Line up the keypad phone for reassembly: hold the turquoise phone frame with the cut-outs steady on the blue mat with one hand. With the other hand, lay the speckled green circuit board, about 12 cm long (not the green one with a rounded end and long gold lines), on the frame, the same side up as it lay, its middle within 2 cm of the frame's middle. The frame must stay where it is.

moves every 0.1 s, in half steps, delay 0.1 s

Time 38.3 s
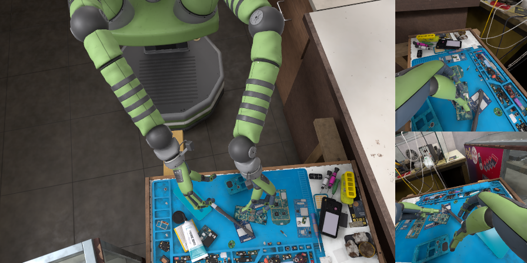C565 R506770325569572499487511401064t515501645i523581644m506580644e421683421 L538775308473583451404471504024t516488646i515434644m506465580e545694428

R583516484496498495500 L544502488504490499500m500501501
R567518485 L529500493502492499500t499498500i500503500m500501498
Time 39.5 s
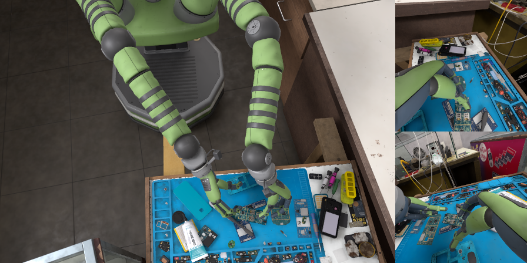C565 R526775321572569498488510401064t515501645i523581644m506580644e434704421 L549776305477584451404471496018t516484647i515439643m507464578e543700426

hold
L496496501m500502501
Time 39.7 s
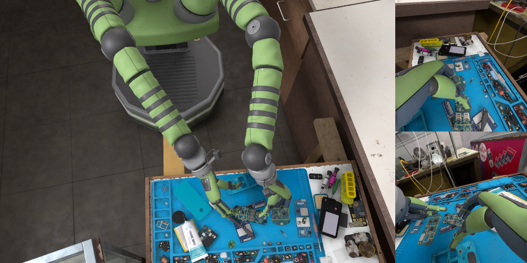C565 R526775321572569498488510401064t515501645i523581644m506580644e434704421 L549776305477584451404471496020t517484647i515435644m506465580e543700425

hold
hold
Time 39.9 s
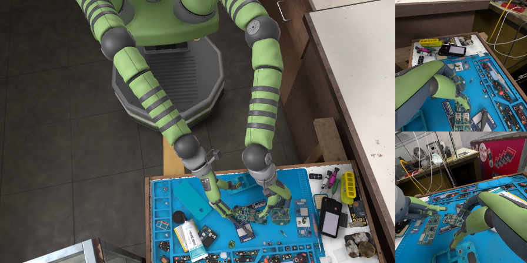C565 R526775321572569498488510401064t515501645i523581644m506580644e434704421 L549776305477584451404471496020t517484647i515435644m506465580e543700425

hold
R500512500 L501510502502500508500
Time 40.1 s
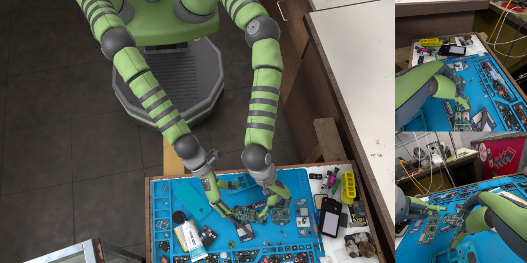C565 R526775321572569498488510401064t515501645i523581644m506580644e434704421 L549776305477584451404471496020t517484647i515434644m506465580e543700425

R500528500 L502524499504500513500
R499536503 L501532502502500514500
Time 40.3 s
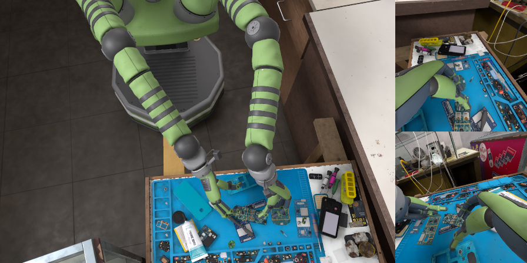C565 R526777320572569498488510401064t515501645i523581644m506580644e434706421 L549778305474584453405468495020t516484647i515434644m506465580e543703425

R499530503 L496526501
R499520503 L495516504
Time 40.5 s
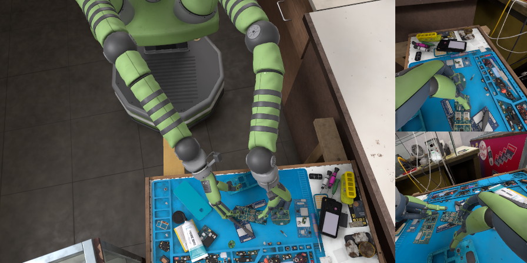C565 R526780320572569498488510401064t515501645i523581644m506580644e434708420 L549781305471583453407465495020t516484647i515434644m506465580e544705425

R499516503 L494510502
R499512503 L497506503
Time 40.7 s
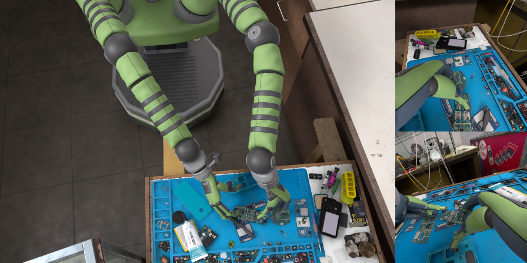C565 R526782320572569499489510401064t515501645i523581644m506580644e435710420 L548782305471583453407464495020t517484647i515434644m506465580e544705425

R498506501 L494502502
R497506503 L492500502
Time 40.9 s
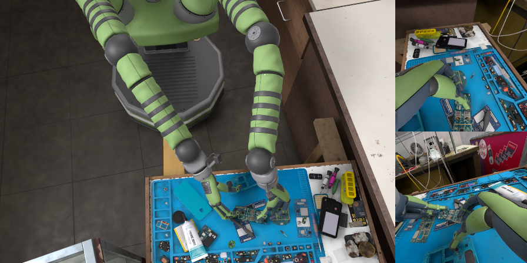C565 R526783320572569498488510401063t515501645i523581644m506580643e435711420 L548783305471583453407464495020t517484647i515434644m506465580e544706425

R497504503 L490500503
Rm500502501 L489500504
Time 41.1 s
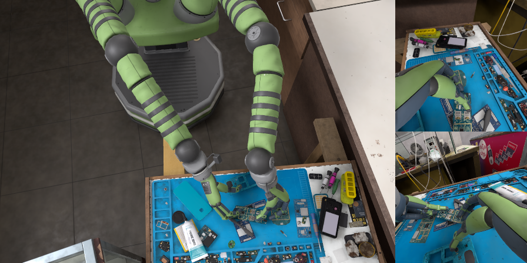C565 R526783320572569498488509401063t515501645i523581644m507579643e435711420 L547783305471583453407464495020t517484647i515434644m506465580e544706425

L489498504
Rm499502501 L490494503501500502500
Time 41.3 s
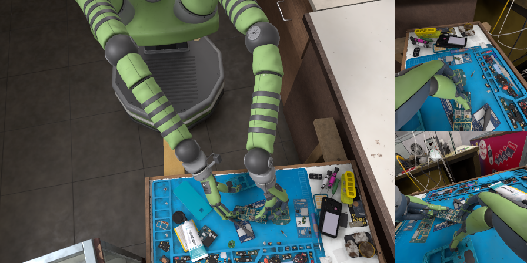C565 R526783320572569498488509401063t515501645i523581644m507579643e435711420 L547783305471583453407464495020t517484647i515435644m506465580e544706425

L495490504502500506500
Rm499503502 L497484503503500510500
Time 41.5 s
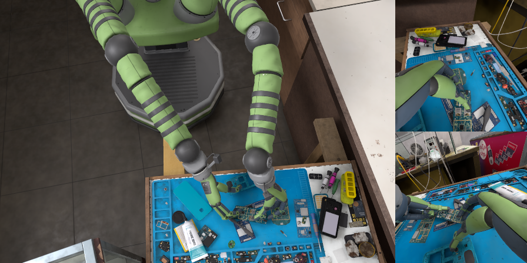C565 R526783320572569498488509401063t515501645i523581644m507579643e435711420 L546783305470583453407464495020t517484647i515434644m506465580e543705425

L497480503504500511500
L494476502502500512500
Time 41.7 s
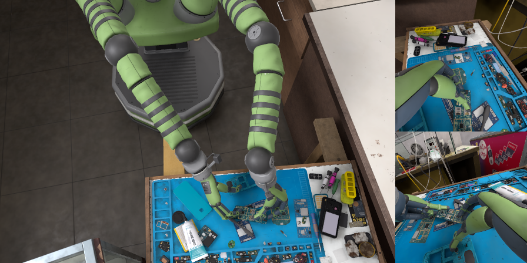C565 R526783320572569498488509401063t515501645i523581644m507579643e435711420 L546781305467582454408460494020t517484647i515434644m506465580e544705425

L492474502502500514500
R497502505m499504502 L489474504503500516500
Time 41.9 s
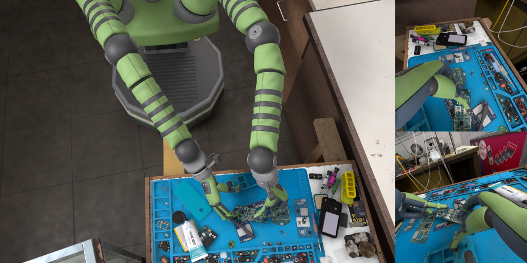C565 R526783320572569498488509401063t515501645i523581644m507579643e435711420 L545779305464581454410456494020t517484647i515434644m506465580e544705425

L485474505504500518500i499501500
R497502505m498505501 L483480507504500518500
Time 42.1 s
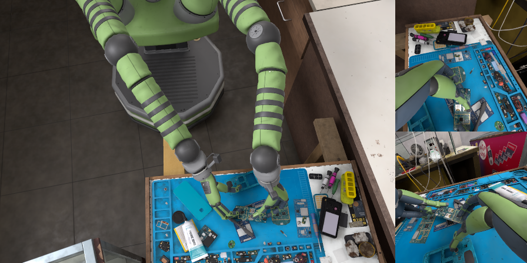C565 R526782320572569498488509401063t515501645i523581644m506579644e435710420 L543777306459580455413452494020t517484647i515434644m506465580e545705425

R497502503 L483484505503500516500
R497496503 L485490505502500512500i500502499
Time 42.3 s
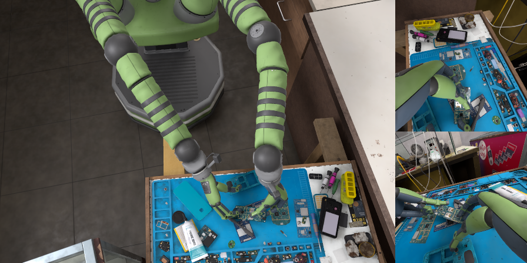C565 R525782320572569498488509401064t515501645i523581644m506580644e435710420 L542776306456578456415448493020t517484647i515434644m506465580e545705425

R497488505 L487492504503500510500
R495476506m500503501 Li500501500
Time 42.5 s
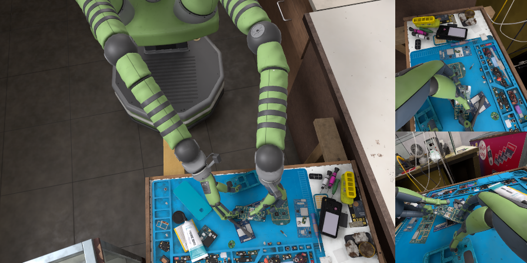C565 R525782320572569498488509401065t515501645i523581644m505582644e434710420 L541775306453577457417445493020t517484647i515435644m506465580e545706425

R495466504
R495470504m501498500 Li500499500
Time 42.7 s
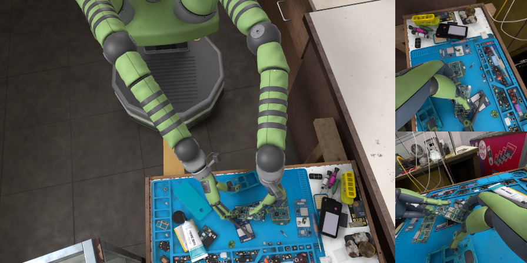C565 R525779320572569498488510401066t515501645i523581644m505584645e434707420 L540775306452576457418444492019t517484647i515435644m506465580e545706425

Rm501497499
Rm501497499
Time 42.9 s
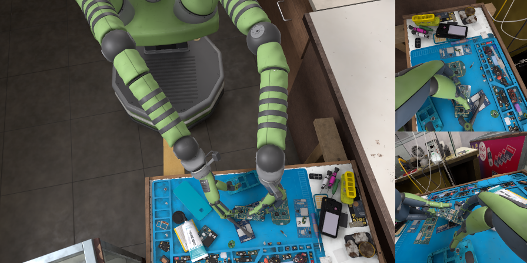C565 R525778321572569498488510401065t515501645i523581644m505583645e434706420 L540775306452576457418444492020t517484647i515435644m506465580e545706425

hold
hold
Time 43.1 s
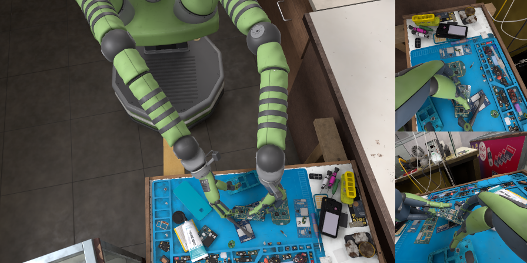C565 R525778321572569498488510401064t515501645i523581644m506581644e434705420 L540775306452576457418444492020t517484647i515434644m506465580e545706425

R495494504498494501500t500506501i500494500m500495500 Lt498495500i500505500
R492488507497488499500t500511501i500488500m500489500 L501496502
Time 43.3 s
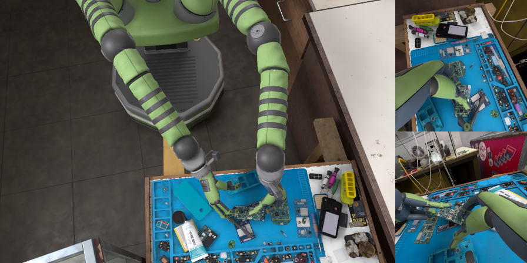C565 R525778321572569499489510401064t515502645i523580644m506581644e434705420 L540775306452576457418444492020t516484647i515434644m506465580e545706425

R487484511495480497500t500512501i500488500m500488500 L501496504i500505500
R482482516491472497500t500512501i500488500m500488500 L501494504t499496500i501505500
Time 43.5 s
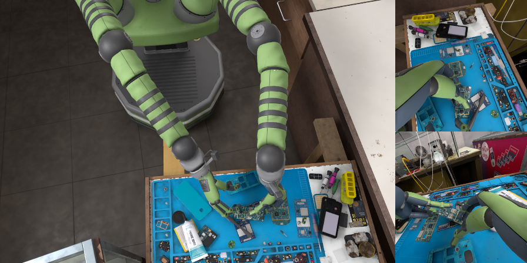C565 R524776322572569502495508400044t515511646i523570644m506571644e429705418 L540775306452576457418444492015t516482647i515439644m506465580e545706425

R479484519489466497500t500504500i500497499m500499499 L501494504t499496500i501505500
R476488522489462497500t500512501i499491498m500496499 L501494504t499496500i500505500
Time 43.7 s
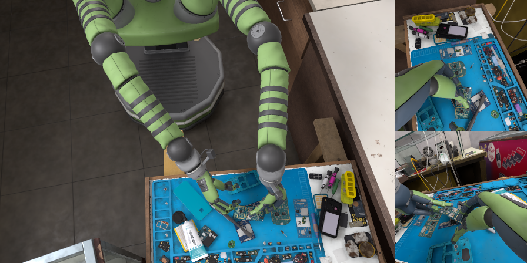C565 R522775324572569507505505400034t515517647i523565644m506566643e423705416 L541774307452576457418444492012t516481647i516442644m506465580e545706425

R476496522489460497500t499503500i500498500m500496500 L501496504t499496500i500505500
R478504522488458495500t500508501i499494499m500496500 L501496504t499496500i500505500
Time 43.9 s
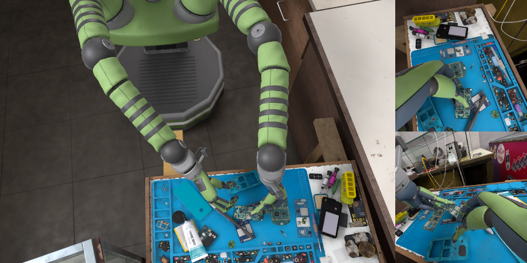C565 R521775325571569511514502401027t515521647i523562643m506566643e419706414 L541774307452576457418444492011t516480647i515443644m506465580e545706425

R481514521486458496500t500497500i500501501m500500501 L501494504t499496500i500505500
R484522516486460496500t500497499m500499500 L503494503t499496500i500505500
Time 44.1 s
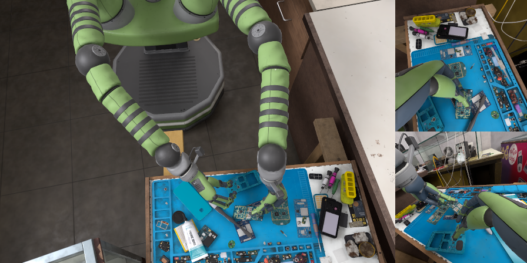C565 R519776328570569520530497405023t515523648i522560643m506563643e411715411 L541774307452576457418444492007t516478647i516447644m506465580e546705426

R490526514488464495500 Lt499496499i500506500m500501501
R495528510491468497500m500499500 L501496504i500506500
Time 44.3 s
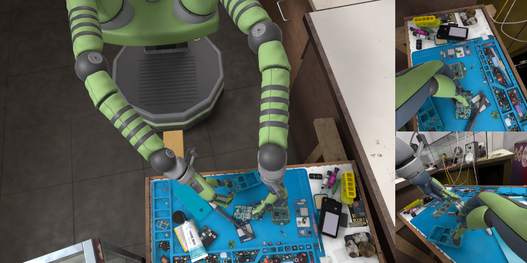C565 R518778329568569525541493409027t515520647i523562644m506563643e411722411 L542774307452576457418444492004t516477647i516450644m506465580e546705426

R498522507493476498500 Lt499496499i500505500m500501502
R500518506495484497500 Lt499495499
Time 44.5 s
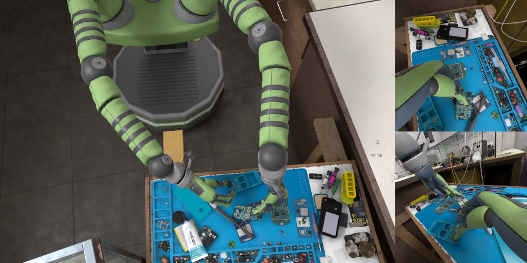C565 R517781330566570529548490413027t515520647i523562644m506562644e415728413 L542774307452576457418444492000t517474646i516454644m506466581e546705426

R499512504t500499500 Lt499495499
R499508504 L499496503t499495499
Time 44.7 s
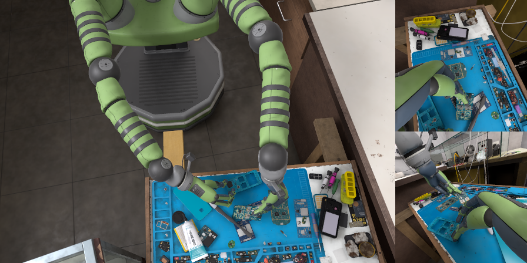C565 R518783330565569530551489415027t515520647i523562644m506563644e418731414 L542774307452576457418444492000t517470646i516454645m506466582e546705426

R499504503 L501486508497496499500t499492499i501511495m500501498
L502476518496488499500t499482499i503521489m500500496
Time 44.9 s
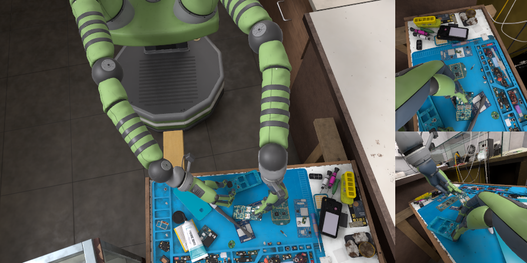C565 R518783330566569530551489415027t515520647i523562644m506562643e419731414 L542773307452576457418444492000t517468646i515454645m506466582e547704426

L506464540495480497500t500473497i505529483
L509460560492472496500i505527484m501500496
